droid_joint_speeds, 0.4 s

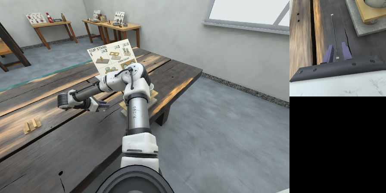R joints 15 107 -110 103 73 -104 -39, 756 131 59, 41 -62 -67, -84 -55 0, 27. Torso joints 547. Base. Camera 251 -18 563, 71 -15 -68, -21 -98 0

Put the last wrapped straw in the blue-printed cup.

[0.00, -0.04, -0.04, -0.06, -0.04, 0.03, -0.01, 0.76, 0.000, 0.000, 0.000, 0.000]
